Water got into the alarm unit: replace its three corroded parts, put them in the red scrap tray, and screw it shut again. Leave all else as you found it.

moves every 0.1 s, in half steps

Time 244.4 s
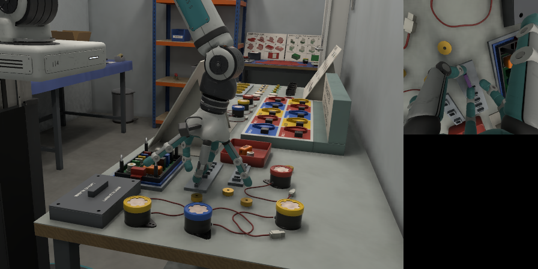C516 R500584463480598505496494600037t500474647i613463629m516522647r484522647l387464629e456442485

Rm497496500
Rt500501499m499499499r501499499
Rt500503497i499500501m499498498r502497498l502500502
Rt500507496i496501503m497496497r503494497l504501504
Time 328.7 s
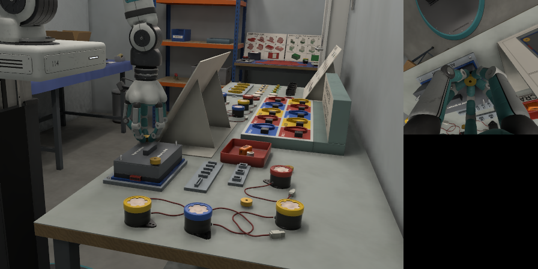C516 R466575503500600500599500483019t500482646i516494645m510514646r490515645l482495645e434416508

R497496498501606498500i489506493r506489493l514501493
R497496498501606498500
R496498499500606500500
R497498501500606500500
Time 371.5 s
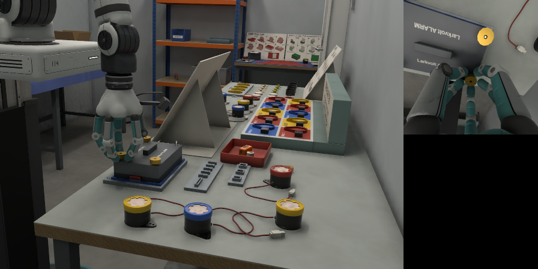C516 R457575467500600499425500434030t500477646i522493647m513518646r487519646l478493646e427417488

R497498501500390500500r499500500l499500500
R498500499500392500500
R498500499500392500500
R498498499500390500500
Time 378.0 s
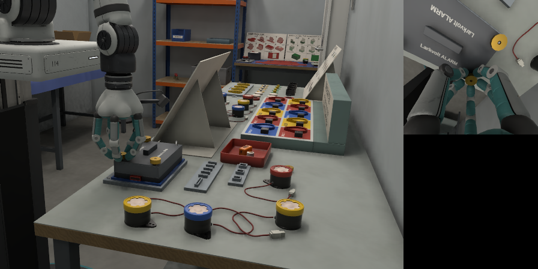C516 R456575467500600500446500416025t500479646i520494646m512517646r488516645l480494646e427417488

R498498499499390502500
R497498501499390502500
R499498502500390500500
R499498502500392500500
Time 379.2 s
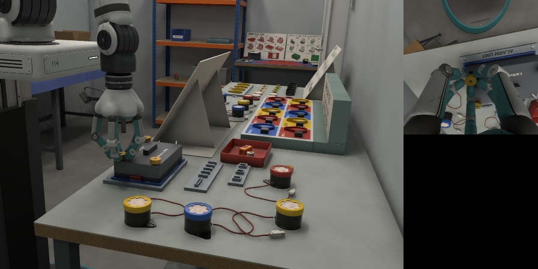C516 R456575467500600500596500527026t500479646i520494646m512516645r488517645l480494646e427417488

R498498499499390502500
R498498499499392502500
R497500501500390500500
R497500501500390500500
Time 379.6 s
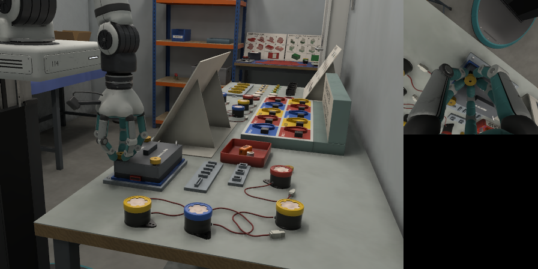C516 R456575467500600500547500588025t500479646i520494646m512516645r488517645l480493646e427417488

R498498499500390500500i501499501m501501501r499501501l500500501
R500498500500392500500t500504500i497500501m499499501r501498501l499500500
R498498499500394500500m498498501r498502501l499500500
R497498501500430500500i496501500l499500500
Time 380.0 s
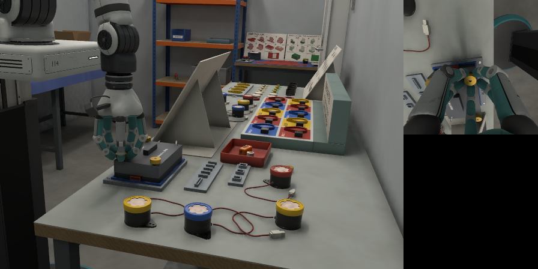C516 R456575467500600500470500595024t500480647i519494647m512516646r488517646l479493646e427417488

R497498501500478500500t500501499i498501499m499499499r501498499l503501499
R499500502500534500500t500505497i493502496m496495496r506492496l509503496
R499500502500580500500t500510495i488504493m493491493r509488493l514504493
R499498502500604500500t500510494i488504492m493490493r508489493l513504493
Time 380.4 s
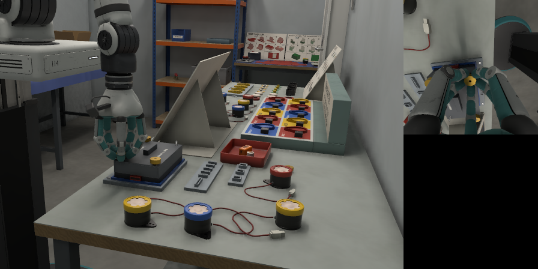C516 R456575467500600500486500599020t500481646i516494646m510513645r490515645l482495645e427417488

R497498501498608499500i489505493m493491494r506489494l512503494
R498498499498608499500t500509495m493492494
R498496499501608498500m492492494l513501494
R498498499501608498500
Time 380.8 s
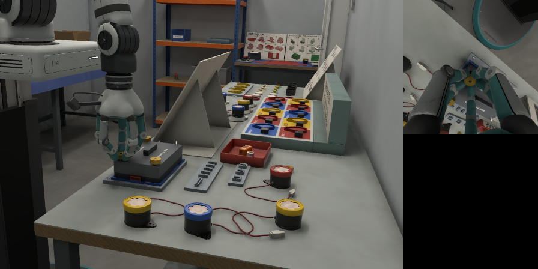C516 R456575467500600500561500579020t500482645i516494645m510513645r490515645l482495645e427417488

R498498499500608500500
R497498501500608500500
R497498501501608498500
R497498501501608498500
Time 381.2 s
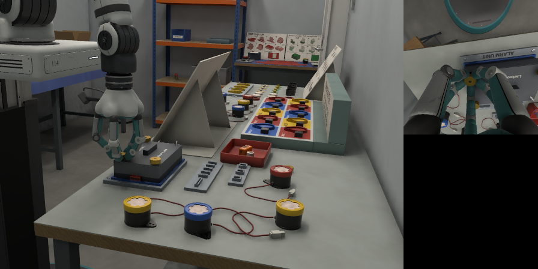C516 R457575467500600499599500513020t500482645i516495645m510513645r489515645l482495645e427417488

R497498501500608500500
R497498501500608500500
R496498499501610498500t500508496i490504494r507488493l513501493
R496498499501610498500
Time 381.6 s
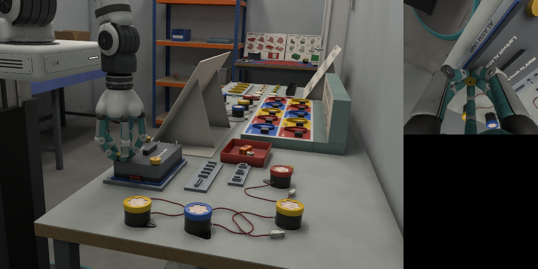C516 R457575467500600499578499438020t500482645i516495645m510514645r489515645l482495645e427417488

R494498501502608501500
R496498502502608501500
R496498502501608498500
R496498502501608498500
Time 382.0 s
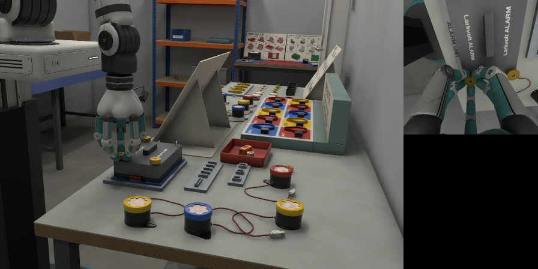C516 R457575467500600500510500401020t500482645i516495645m510514645r490515645l483494645e428417488

R496498502500608500500
R496498502500608500500
R496498502500608500500
R496498502501608498500
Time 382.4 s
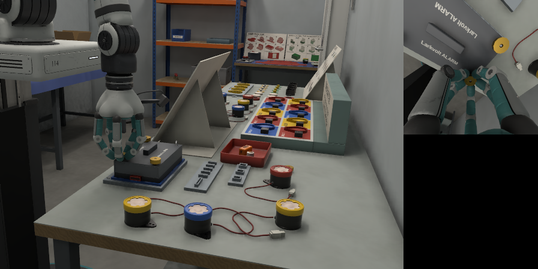C516 R457575467500600499436500423020t500482646i516495645m511514645r490515645l483494645e428417488

R496498502501608498500
R496498502500608500500
R496498502500608500500
R496498502500608500500
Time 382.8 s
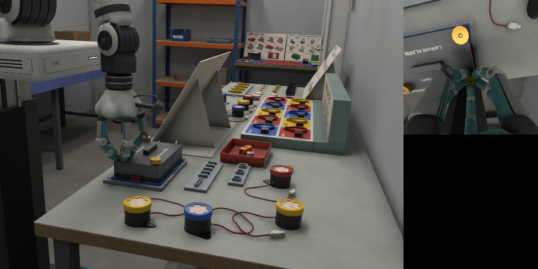C516 R457575467500600499400500491020t500482646i517495645m511513645r490515645l483494645e428417488

R496498502500588500500t500504498i494502497m496496497r503494497l506501497
R499498502500548500500t500501500i500501500m500500501r501500500l500501500
R499498502500516500500t500499500i501500500m500501500r500501500l499500500
R497498501500504500500m500501500r499501500
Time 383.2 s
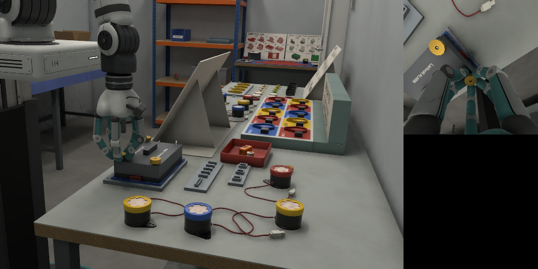C516 R457575467500600499405500532022t500480646i518494646m512514646r490516646l481494645e428417488

Rt500499499i500500499m500501499
Ri501500500r499501500l499499500
Ri501500500m500501500
R499498502501478498500
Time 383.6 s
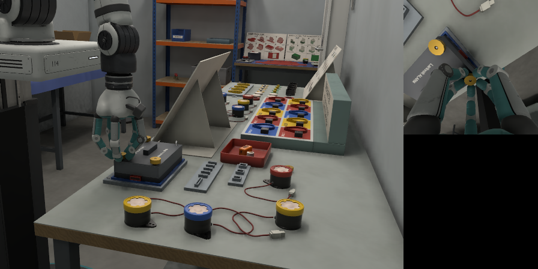C516 R456575467500600499406500533024t500479646i519494646m512515645r489517645l480493645e428417488

R499498502501438498500
R498500499500410500500l501500500
R498500499500396500500i499500499
R498498499500392500500
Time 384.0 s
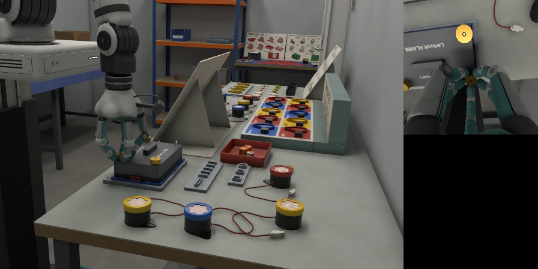C516 R456575467500600500406500466025t500479646i520494646m512516645r489517646l481493645e428417488

R498498499500392500500
R499498502500390500500
R499498502500390500500
R498498499500390500500
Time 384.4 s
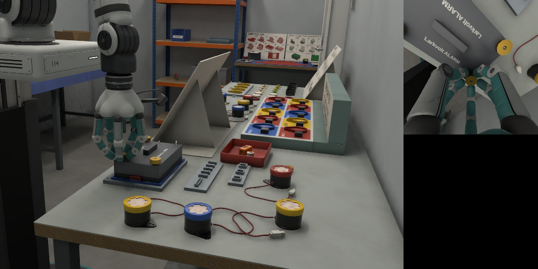C516 R456575467500600500459500409025t500479646i520494645m512517645r489517646l481493645e427417488

R498500499500390500500m500499499
R499500502500392500500
R499498502500392500500
R497498501501390498500
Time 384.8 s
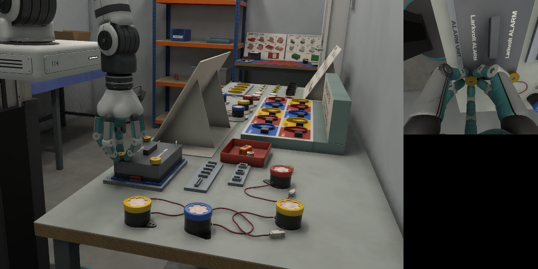C516 R457575467500600500537500407025t500479646i519494645m512516645r488517646l481493645e428417488

R498498499501390498500
R498500499500390500500
R500500500498390499500
R499498502498390499500
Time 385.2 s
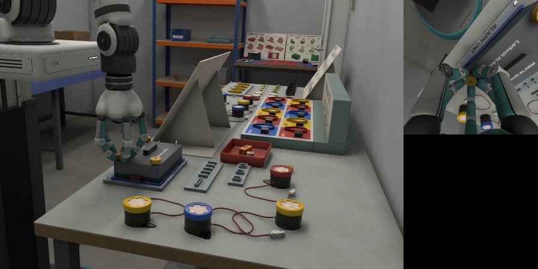C516 R457576467501600500593500463025t500479646i519494645m512516645r488517646l481493645e428417488

R497498501500392500500
R498498499500392500500l500501499
R498498499498390499500
R498498499498390499500
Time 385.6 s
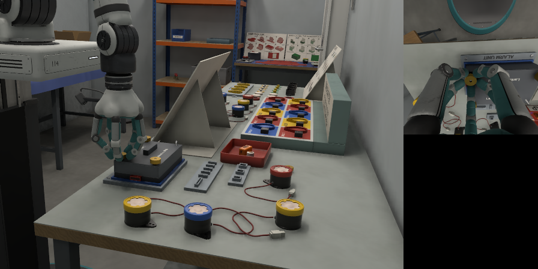C516 R457575467501600500591499541025t500479646i519494645m512516645r488517646l481494645e427417488

R499500502500390500500
R499500502500390500500
R498498499498390499500
R498498499498392499500l501500500
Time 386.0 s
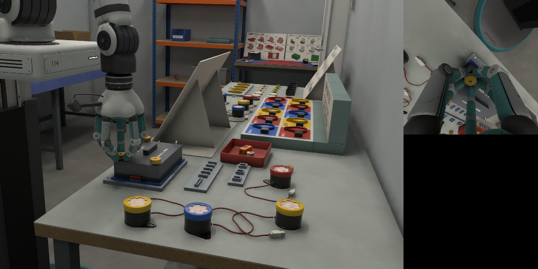C516 R457575467501600500534500594025t500479646i519494645m512516645r488517646l481494645e427417488

R497498501500392500500t500500501i501499502m501502502r499500501l498500502
R497500501500390500500t500503501i498500502m499500502r501497501l501500502
R498500499498398499500i497501501m499499502l502501501
R500498500498438499500t500499500i496502500m497497500r502497500l504501500
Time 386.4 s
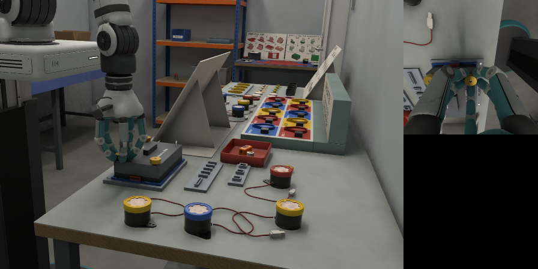C516 R457576467501600500461500592023t500481647i519494647m512516647r488516647l481494647e428417488

R499498502500488500500t500503498i495502497m497497497r503496497l504501497
R497498501500544500500t500507496i489503493m494492494r506492494l509503494
R498498499500586500500
R498498499500606500500t500507497r505492495
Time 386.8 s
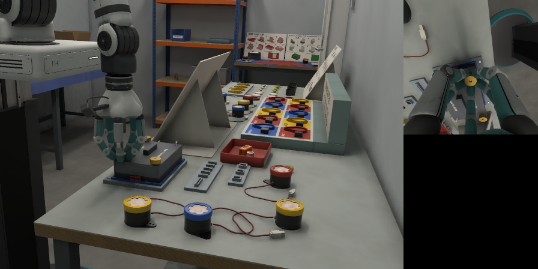C516 R457576467500600500499500600020t500481646i517495646m510514645r490514646l483494645e428417488

R498498499500610500500t500508496i488504494m494492495r506490494l511503495
R497496501500608500500t500509496i487504493m493491494r507489493l512503494
R497496501501608498500
R497498501503608499500
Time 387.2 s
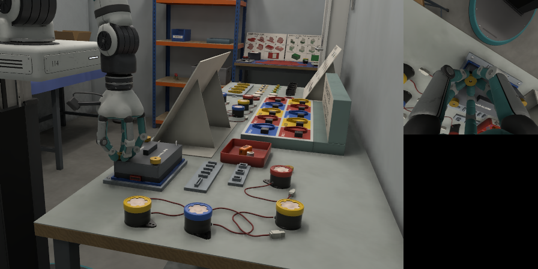C516 R457576467501600500571499571020t500482646i517495646m510514645r490514646l483494645e428417488

R497498501502608501500
R497498501502608501500
R499498502500608500500
R497498501500610500500
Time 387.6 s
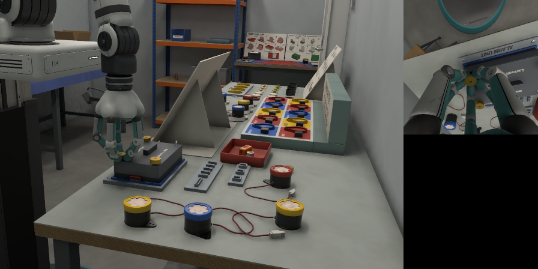C516 R457576467500600500600500499019t500482646i517495646m510514645r490514646l483494645e428418488

R497496501500608500500
R499496502500608500500
R499498502500608500500
R497498501501610498500
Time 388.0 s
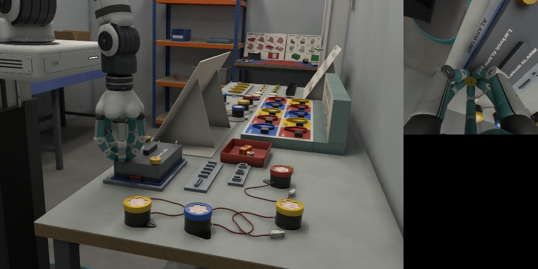C516 R457576467500600500569500428019t500482646i517495646m510514645r490514646l483494645e428418488

R497498501501608498500
R499498502500608500500
R499498502500608500500
R499498502500608500500t500509495r507488492l512505493
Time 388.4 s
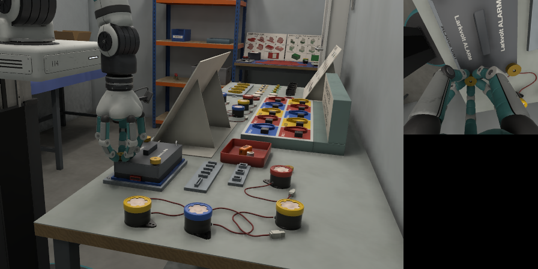C516 R457576467500600500497500400019t500482646i517495646m510514645r490514646l483494645e428418488

R499498502501608498500
R499498502501608498500
R499498502500610500500
R499498502500610500500
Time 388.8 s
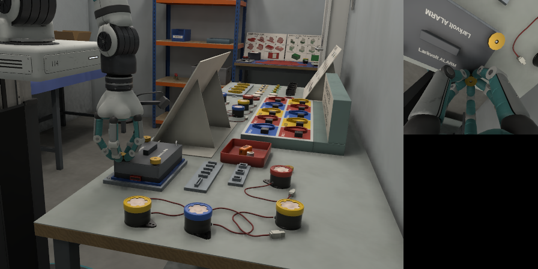C516 R457576467500600500426500433020t500483645i517496646m510515645r490515645l483495645e428418488

R499498502500608500500l511503494
R497498501500608500500
R499498502500608500500
R499498502500606500500t500508496i489504494r506489494l510503495
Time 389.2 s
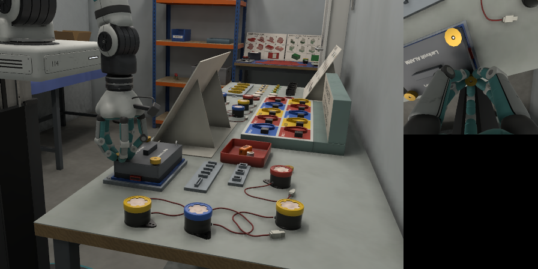C516 R457576467500600500400500505019t500482645i518495646m511514645r490514645l483495645e428418488

R498498499501578498500t500504499i495502498m497496498r503495498l504501498
R498498499501540498500t500499500i499500500m500501500r500501500l499500500
R499498502500514500500i500499500
R499498502i501500499r499500499
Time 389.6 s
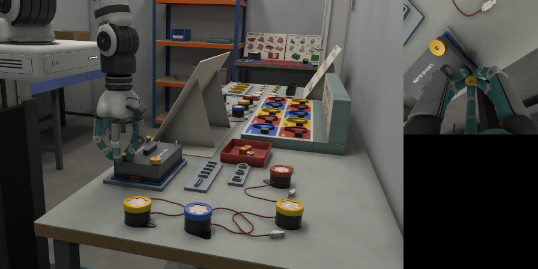C516 R457576467500600500405500533023t500481646i519495647m512516646r490516646l482495645e428418488

Rt500499499m500501499r499500499l499500499
Rt500498500i501500500m501501500r498501500l498499500
R498498499500498500500t500498500i501500500m501501500
R498498499500468500500t500499500l499500500
R498498499500426500500
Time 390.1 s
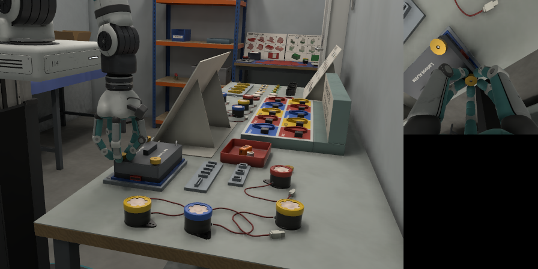C516 R457576467500600500403500524026t500479646i520495646m512517646r488517645l480494645e428418488

R497498501500398500500t500499501i501499500m501501501r499501501l499499501
R497498501500390500500i502498500r499502501l498499501
R498500499498390499500t500498501m501502501
R498500499499392497500l498499501
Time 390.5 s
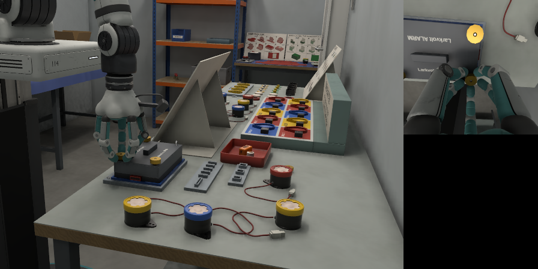C516 R457576467500600500414500449029t500478647i522493646m513518646r487518646l479493646e428418488

R497498501500392500500
R497498501500390500500
R500498500500390500500
R498498499500390500500
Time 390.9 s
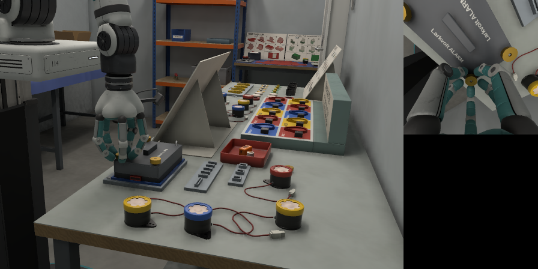C516 R457576467500600500476500403030t500477647i522493646m514519647r487519646l478493647e428417488

R498498499500390500500
R498498499500392500500
R498498499500392500500
R497500501500390500500
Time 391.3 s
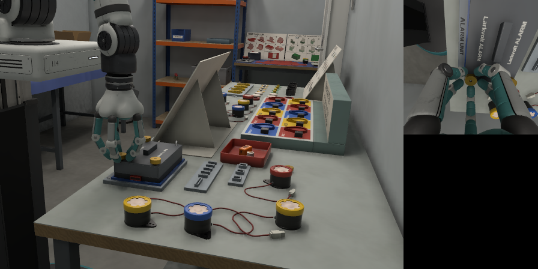C516 R457575467500600500553500415030t500477647i522493646m514519647r487519646l478493647e428417488

R497500501498390499500
R499498502498390499500
R500498500500390500500
R498498499500392500500
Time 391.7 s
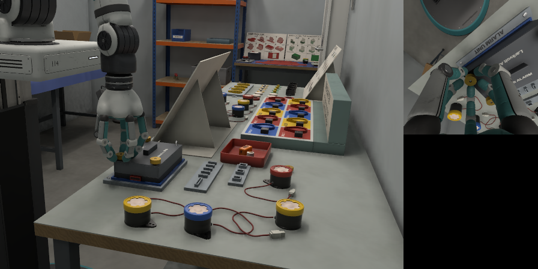C516 R457576467500600500598500480030t500477647i522493646m514519647r487519646l478493647e428417488

R498498499500392500500
R497498501500390500500
R497498501500390500500
R498498499498390499500
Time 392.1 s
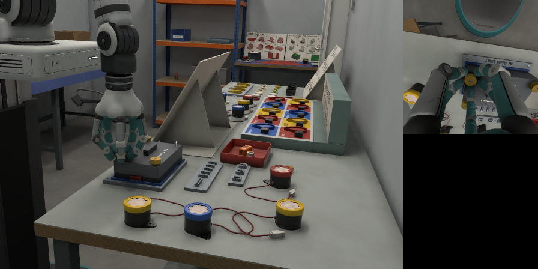C516 R457575467500600501582500557030t500477647i522493646m514519647r487519646l478493647e428417488

R498498499498392499500
R498500499500392500500
R497500501500390500500
R498498499500390500500t500504500i497501500m498497500r502497500l503501500
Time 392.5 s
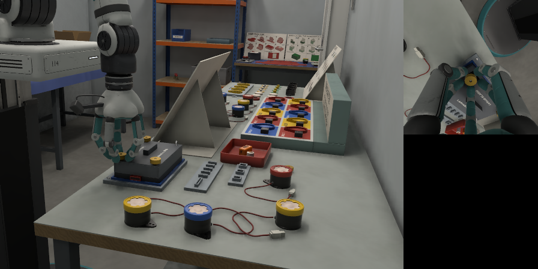C516 R457576467500600500516500599030t500477647i522493646m514519647r487519646l478493647e428417488

R497498501498390499500t500505500i496501500m497496500r502496500l505502500
R500498500498412499500t500506500i496501500m497496500r503496500
R499498502500458500500i496501500m498497500r502497500l504501500
R497498501500512500500t500503498i497501498m497496498r503497498l504501498
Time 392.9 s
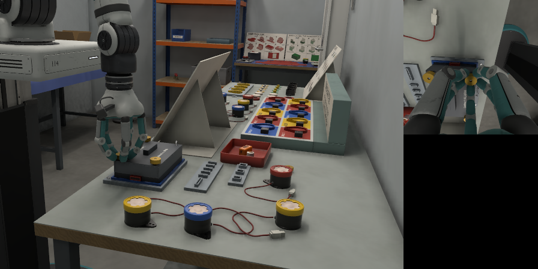C516 R457575467500600500458500591022t500481647i519494647m511516647r489515647l482494647e428417488

R497500501500564500500t500506496i492503496m494491495r505493495l509503495
R497500501500596500500t500508495i490504494m493490493r507491493l511504493
R498498499501608498500t500509495i490504494m492490492r507490493l512504493
R497498501501608498500t500510495i489505493m491489492r507489493l513504492
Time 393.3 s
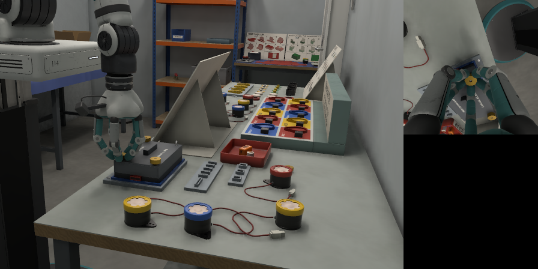C516 R457576467501600500517500599019t500482646i517494645m511514646r490515646l483495646e428417488

R497496501502608501500
R497496501502608501500m492489492
R497498501500608500500
R497498501500610500500
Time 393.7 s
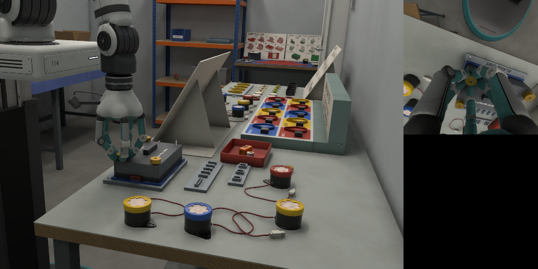C516 R457576467500600500582500557019t500483646i517494645m510514646r490515646l483494646e428417488

R497496501500610500500
R497496501500608500500
R497496501501608498500
R498496499503608499500i490506494r506488493
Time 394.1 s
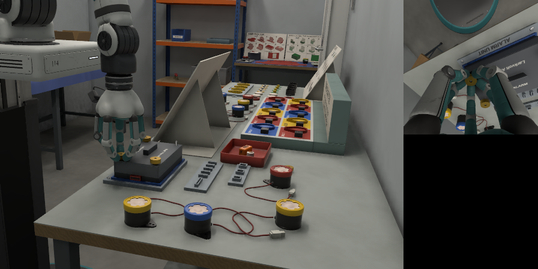C516 R457576467500600500598499481019t500483646i517494645m510515646r490515646l483495645e428417488

R498498499502608501500
R498498499500608500500
R499496502500608500500
R499496502500608500500
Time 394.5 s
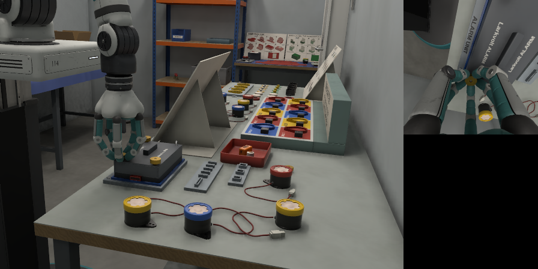C516 R457576467500600500555500417019t500483646i517494645m510515646r490514646l483494645e428418488

R498496499500608500500
R498498499501608498500
R498496499501610498500
R497496501500610500500
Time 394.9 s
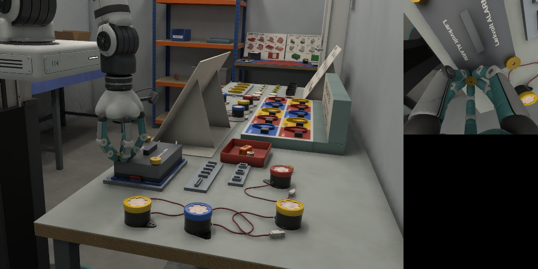C516 R457576467500600501479501402019t500483646i517494645m510515646r490514646l483494645e428418487

R497496501500608500500
R497498501500608500500
R498498499500608500500
R497496501500608500500
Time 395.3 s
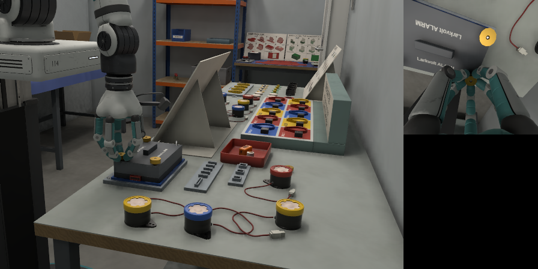C516 R457576467500600500415500447019t500483646i517494645m510515646r490514646l483494645e428418488

R497496501500608500500
R497496501500608500500
R497498501500600500500
R497496501500564500500
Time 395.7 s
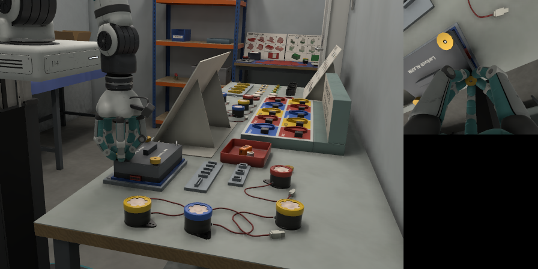C516 R457576467500600500402500521019t500483646i517494645m512514646r491515646l483496645e428417488

R497496501500528500500i490507494m490490493r504486493l512502494
hold
hold
Rm490491493r504487493l512501494
Rt500505498i495504498m495496497r501493497l506500498
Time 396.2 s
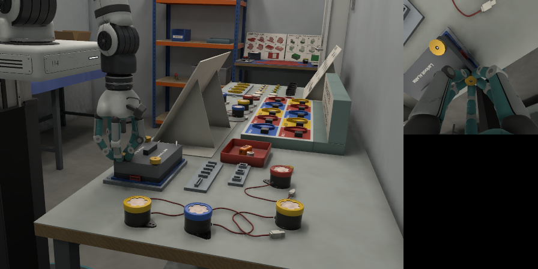C516 R457576467500600500405500532019t500482646i517493645m512513646r491515646l483496645e428417488

Rt500500499i499500500m501500500r500501500l500501500
Rt500499500i501500500l499500500
Rm500501500r499500500
Rt500500499i501501499r499500499l499499499
Rt500499499i501500499m500502499r499501499l499499499
Rt500498500i502500500m501502500r498502500l498499500
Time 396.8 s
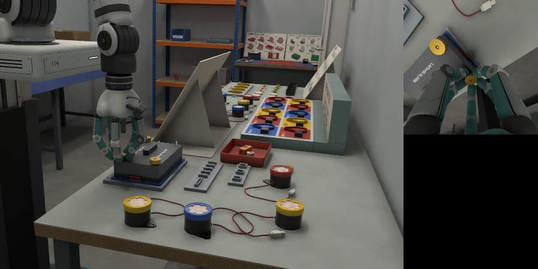C516 R457575467500600500405500532024t500479646i520492645m513515646r490517645l481495645e428417488

Rt500498500i502500500m501502500
Rt500498500i501500500
Ri501500500m500502500r498501500l499499500
Ri501500501r498501501l498499501
Rm500502501l498498501
Rr498500501
R498488499
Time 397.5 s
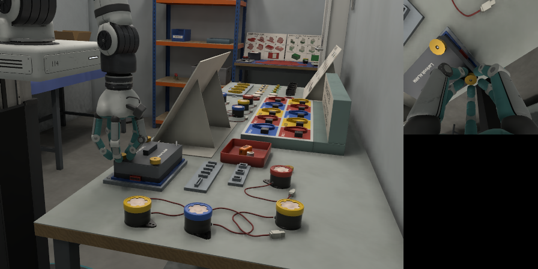C516 R457575467500600500405500532030t500477646i522492646m514518647r487519646l478493646e427417488

R498468499t500499500i501500500m500501500r499500500
R521456505501486498500t500497501i503500500m501502500r498502500l497499500
R555454516500464500500
R587464521500442500500t500498500m501502500r499502500
